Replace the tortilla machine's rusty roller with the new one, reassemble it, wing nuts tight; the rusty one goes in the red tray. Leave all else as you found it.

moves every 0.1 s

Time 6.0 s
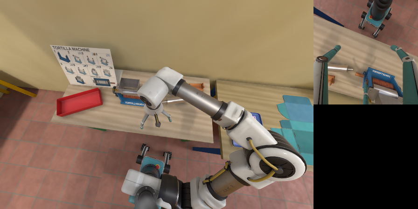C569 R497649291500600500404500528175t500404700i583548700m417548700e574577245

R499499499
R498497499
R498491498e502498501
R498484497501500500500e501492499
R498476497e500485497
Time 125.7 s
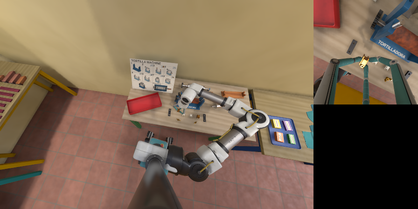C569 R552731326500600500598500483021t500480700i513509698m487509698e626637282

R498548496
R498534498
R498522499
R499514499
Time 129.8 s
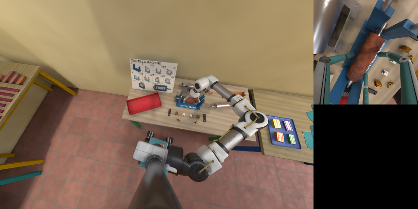C569 R579735352500600500482500402085t500451700i543525699m457524700e626639280

R499510500t500503500i497499500m502499500
Rt500508500i493496500m507496500
Rt500512500i490494500m510494500
Rt500512500i490494500m510494500
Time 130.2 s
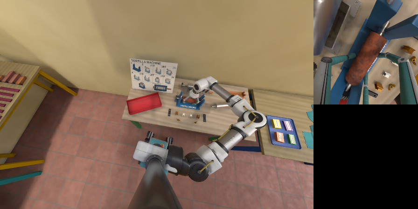C569 R579738353500600500483500402072t500459700i537522699m463522700e626640281

Rt500512500i490494500m510494500
Rt500504499i497498499m503497499
Rt500511497i490492497m511492497
Rt500518495i482487494m519487494
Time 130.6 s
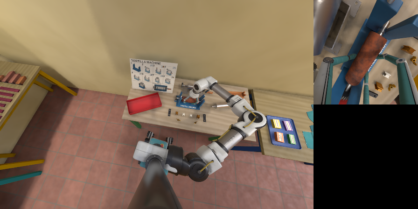C569 R579738353500600500483500402063t500461700i531520699m468520699e626640281

Rt500521495i479485494m522485494
Rm517486495
hold
Ri489487496
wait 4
R498495499
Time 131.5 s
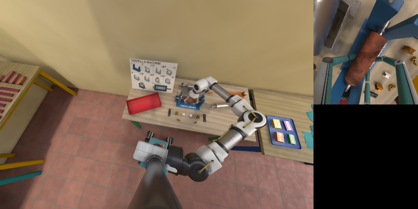C569 R579738352499600500483500402050t500462699i521519697m479519698e626640281

R498494499
hold
R499495499
hold
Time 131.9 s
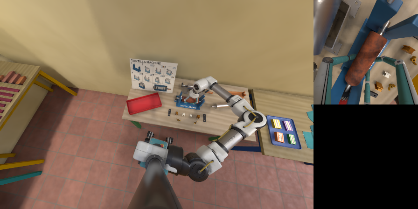C569 R579738352499600500483500402050t500462699i521519697m479519698e626640281

hold
R499488499
R499478499
R498467499
R498459499
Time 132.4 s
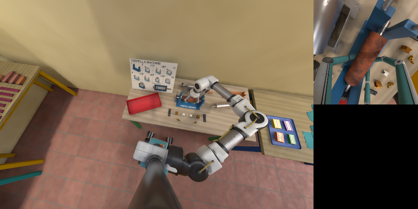C569 R579733352499600500483500402050t500462699i521519697m479520698e626638280

R498455499
R498454499
R499454499e499480494
R499455499
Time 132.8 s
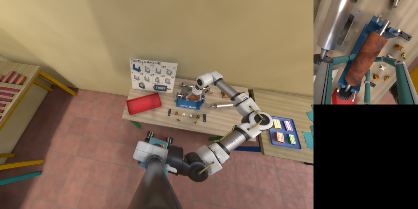C569 R579720352500600500483500402050t500462699i521519697m479520698e626633278

R498455500
R498455499
R498455499
R496455499500499499500
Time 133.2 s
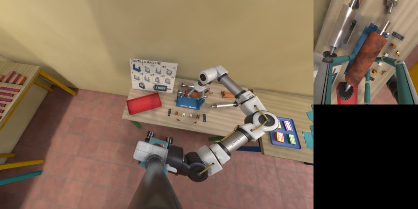C569 R579707353499600500483500402050t500462699i521519697m479520698e626627277

R483457498500497499500
R466459498500494500500
R447468497500493500500
R433477496500493500500e474484525
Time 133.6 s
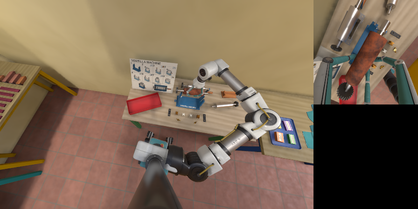C569 R571695352500600500487500401050t500462699i521519697m480519698e622622279

R425486495500494500500e470486529
R422492495500494500500e467488531
R422496495500495500500e464490532
R422498494501495500500e461491532
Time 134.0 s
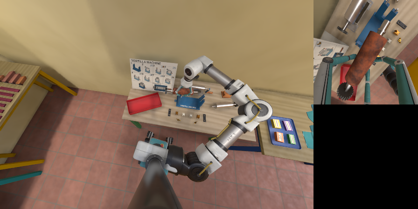C569 R551693351500600500493500400050t500462699i521519697m480520698e611617289

R422501494501495500500e457493533
R422502494501494500500e455495532
R422504495500494500500e452497532
R422506495500494501500e450500531
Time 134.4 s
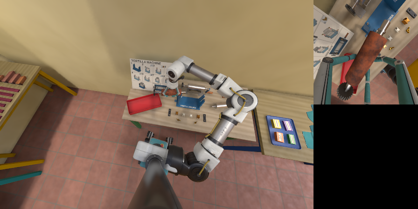C569 R524694350501600500500500400050t500462699i521519697m480519698e597615300

R422509495500494501500e447503530
R423512495500494501500e445505528
R424516495501493501500e443508526
R426520495501492500500e443512524
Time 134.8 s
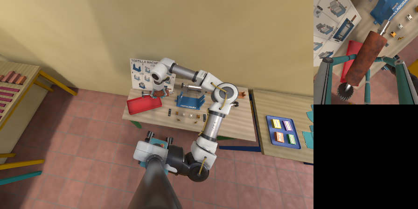C569 R501698349500600499507499400050t500462699i521519697m480519698e579616309

R429528495501491500500e444517522
R433535495501490501500e445521520
R441544496501490501500
R450552496501489501500
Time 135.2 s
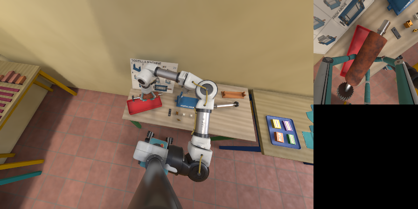C569 R480709347500600499517499401050t500462699i521519697m480519698e562622316

R465554497501490500500
R477553497501491500500
R488541498
R495529498500496501500
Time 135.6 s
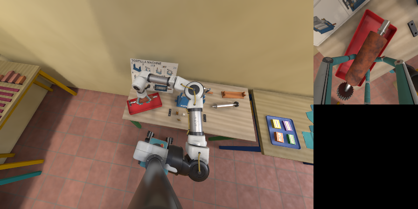C569 R471727347501600500527500404050t500462699i520519697m480519698e553632320

R498517499
R500509499
hold
hold
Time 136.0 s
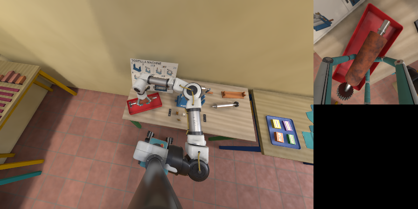C569 R470732347500600499529499404050t500462699i520519697m480519698e552635320

hold
R500497499501501500500
hold
hold
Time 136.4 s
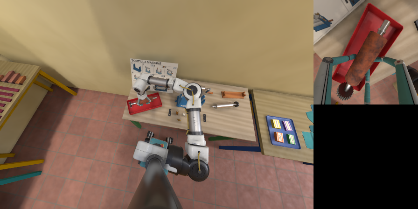C569 R471732347500600500528500404050t500462699i520519697m480519698e552635320

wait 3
R500498498
R500499498
hold
hold
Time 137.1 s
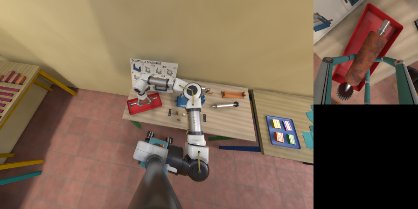C569 R471733347500600500528500404050t500462699i520519697m480519698e553635320

hold
R503505500
R505514501500499500500
R506524502
R504528501
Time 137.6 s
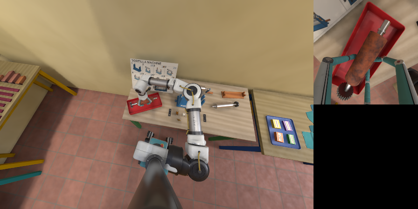C569 R472737347500600500528500404050t500462699i520519697m480519698e553638321

R501529500
R500526499
R499520499
R500516499t500519496i490488496m510488496
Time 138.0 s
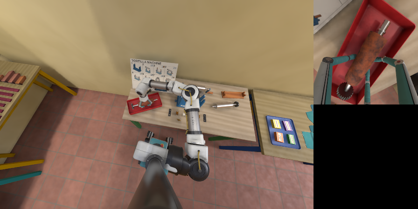C569 R472746347500600499529499404050t500462699i520519697m480519698e552643321

Rt500512497i497492498m503492498
Rt500499499i511500501m489500501
R499499499t500490500i520506502m479506502
Rt500489501i522506502m478507502
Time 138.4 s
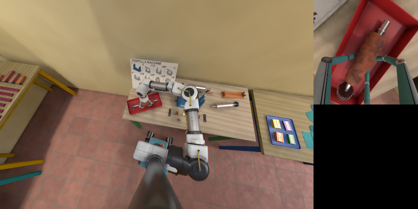C569 R472749347500600500529500404063t500458699i530521698m470521699e552645322

Rt500490501i519505501m482505501
Rt500497500i506501500m494501500
Rm500499500
Ri497499500
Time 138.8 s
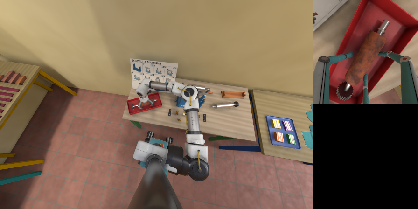C569 R472749348500600500529500404089t500450699i545525699m455526700e552645322

hold
hold
hold
R499491499
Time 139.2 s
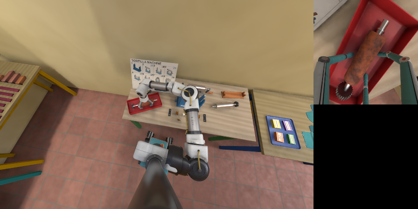C569 R472749348500600500529500404087t500450699i543525699m456525700e552645322

R499482499
R499470499
R500462499
R505452499500501500500
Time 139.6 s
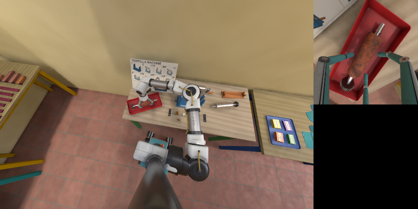C569 R472740348500600500529500404087t500450699i543525699m457525700e553641321

R512445499500502500500
R525442499500503500500
R537443498500503500500e540464487
R550450497500503500500
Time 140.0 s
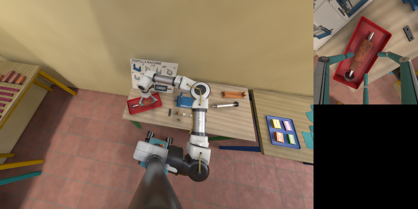C569 R481722347499600500526501403087t500450699i543525699m457525700e561630319

R558456497
R564464497499502500500
R568470497499502499500
R569475497499502499500
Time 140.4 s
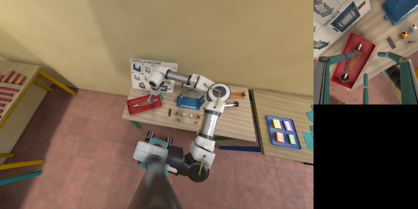C569 R500710347499600500523501403087t500450699i543525699m457525700e579622312

R571479497500502499500
R571482497500502499500
R572485497e555496466
R572487497499502499500e554500464
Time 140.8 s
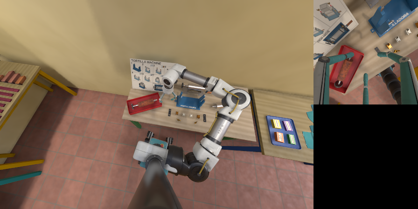C569 R523705346499600501522501402087t500450699i543525699m457525700e597620302

R572489497e551501462
R572491497e549505461
R572492497500501500500e545506460
R572493497500501500500e543506458
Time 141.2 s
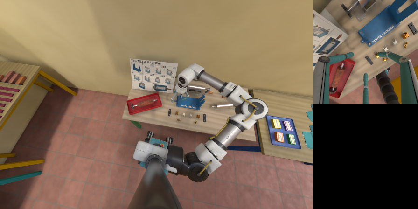C569 R546703346499600500520500402087t500450699i543525699m457525700e613621290

R573494497500502499500e539508459
R573495497
R573496497
R573496497
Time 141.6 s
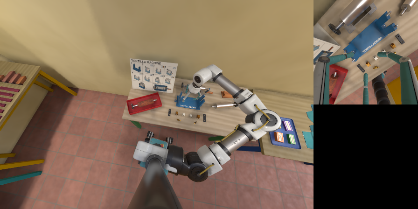C569 R569702345499600500519500402087t500450699i543525699m457525700e624624278

R573497497500501500500
R573498497e523511464
R573498497
R573499497500501499500
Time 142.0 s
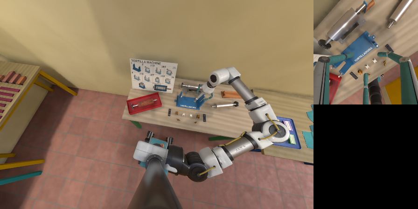C569 R593701345499600500518500402087t500450699i543525699m457525700e632627266

R573500497
R573501497500502499500
R573502497
R573503496e508508483
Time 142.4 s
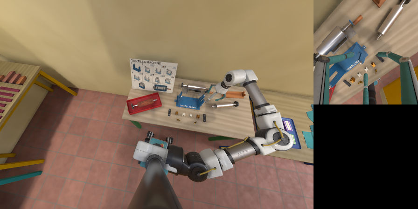C569 R616702344499600500516500401087t500450699i543525699m457525700e636631258

R573505497500501499500
R573507497500502499500
R572510497
R571514497500502499500
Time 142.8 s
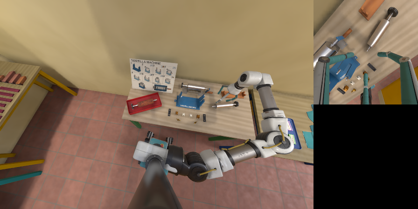C569 R639704343499600500515500401087t500450699i543525699m457525700e638633254

R570518497
R568524497501502499500
R563531497501502498500
R552541497501503498500
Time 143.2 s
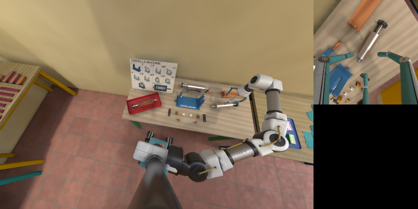C569 R661713343499600500513500401087t500450699i543525699m457525700e638638255

R539548497500503498500e498519512
R523548498
R511542499
R503532499
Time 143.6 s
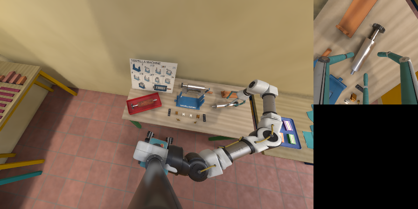C569 R669728343500600500511500401087t500450699i543525699m457525700e638644259

R499521499
R498511499
hold
hold
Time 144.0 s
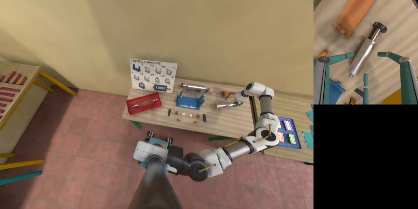C569 R669733343500600500510500401087t500450699i543525699m457525700e638646259

hold
hold
hold
hold
R497498499
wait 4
R498503499
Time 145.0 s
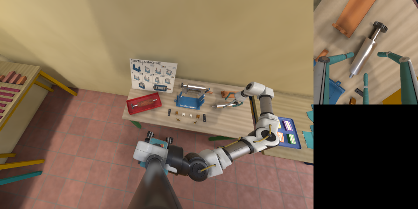C569 R669733343500600500510500401087t500450699i543525699m457525700e638646259

R498508499
R497513500
R497515500
R497517500
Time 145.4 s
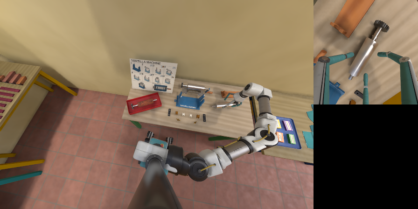C569 R668736343500600500510500401087t500450699i543525699m457525700e638647259

R498518499
R498518499
R498518499
R498518499
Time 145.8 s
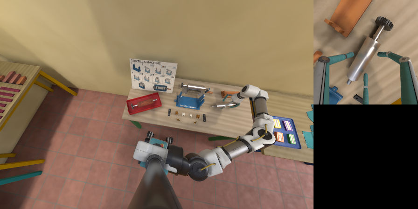C569 R668743343500600500510500401087t500450699i543525699m457525700e638650260

R499517499
R499515499
R499511499
R498506499
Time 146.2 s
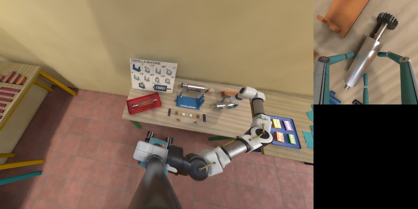C569 R668748343500600500510500401087t500450699i543525699m457525700e637653261

hold
hold
Rt500503500i497499500m502499500
Rt500508500i493496500m507496500
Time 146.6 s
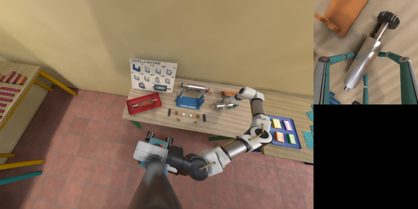C569 R668749343500600500510500401084t500452699i542524699m457525700e637653261

Rt500512500i490494500m510494500
Rt500512500i490494500m510494500
Rt500506500i490494500m511494500
Rt500503499i497497499m503497499
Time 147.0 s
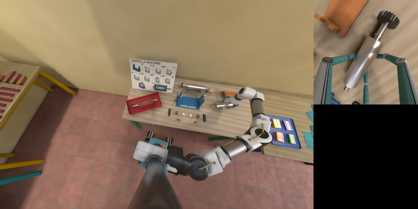C569 R668749343500600500510500401064t500459700i532520700m468520700e637653261

Rt500510498i489492497m511492497
Rt500518496i482488494m518488494
Rt500521496i479486494m521486494
Rt500524496i481485495m519485495
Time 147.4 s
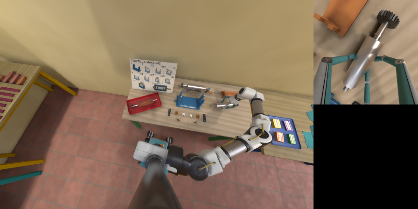C569 R668749343500600500510500401051t500460699i521519697m479519697e637653261

hold
Ri488486496
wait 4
R498496499
hold
hold
R498485499
R498473499501499500500
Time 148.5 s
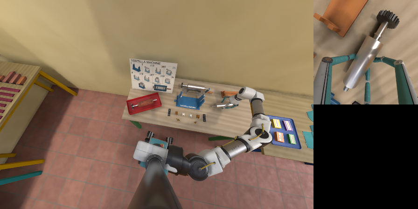C569 R668749342500600499510499401049t500460699i518519697m482519697e637653261

R497458500501489500500
R495446499501477500500
R492442500500466500500
R489443500500461500500
